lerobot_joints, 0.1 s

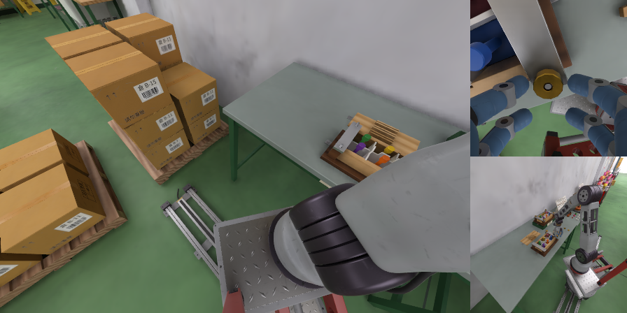R joints 84 18 128 -1 42 84, 330 -382 98, -3 12 -99, -97 -23 0, 36, tips 19 -26 147, 18 26 147, -18 25 147, -18 -25 147. Torso joints 381. Base. Camera 292 175 519, 54 -12 -83, -21 -98 0
{"j1.pos": 83.9, "j2.pos": 17.6, "j3.pos": 127.6, "j4.pos": -1.3, "j5.pos": 41.8, "j6.pos": 83.9, "grip.pos": 28, "thumb_x.pos": 18.6, "thumb_y.pos": -25.5, "thumb_z.pos": 146.7, "index_x.pos": 18.4, "index_y.pos": 26.0, "index_z.pos": 147.0, "middle_x.pos": -18.4, "middle_y.pos": 24.5, "middle_z.pos": 146.6, "ring_x.pos": -18.4, "ring_y.pos": -25.0, "ring_z.pos": 146.7, "t1.pos": 380.8, "forward.pos": 0.0, "left.pos": 0.0, "turn_left.pos": 0.0}

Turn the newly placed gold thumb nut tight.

{"j1.pos": 82.9, "j2.pos": 17.4, "j3.pos": 128.0, "j4.pos": -6.3, "j5.pos": 40.6, "j6.pos": 60.1, "grip.pos": 28, "thumb_x.pos": 18.5, "thumb_y.pos": -25.7, "thumb_z.pos": 146.7, "index_x.pos": 18.4, "index_y.pos": 25.8, "index_z.pos": 147.1, "middle_x.pos": -18.4, "middle_y.pos": 24.7, "middle_z.pos": 146.8, "ring_x.pos": -18.4, "ring_y.pos": -25.2, "ring_z.pos": 146.8, "t1.pos": 380.8, "forward.pos": 0.0, "left.pos": 0.0, "turn_left.pos": 0.0}
